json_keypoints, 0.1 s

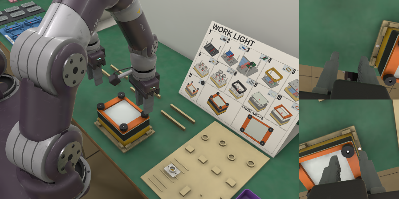R 400 -56 932, 1 1 -100, -14 -99 -1, 34. L 362 170 927, 1 0 -100, 0 -100 0, 34. Base. Camera -6 -555 1543, 48 56 -67, 76 -65 0
{"right": {"points": [399.4, -56.9, 1052.5, 404.0, -29.2, 932.7, 396.3, -82.3, 932.2]}, "left": {"points": [361.1, 169.9, 1046.6, 362.1, 143.4, 926.5, 362.1, 197.3, 926.7]}, "base": [0.0, 0.0, 0.000]}

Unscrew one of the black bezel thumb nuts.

{"right": {"points": [400.3, -56.2, 1042.9, 413.1, -31.4, 923.2, 389.3, -79.5, 922.7]}, "left": {"points": [361.2, 169.9, 1046.3, 362.3, 143.4, 926.2, 362.2, 197.3, 926.4]}, "base": [0.1, 0.1, 0.000]}
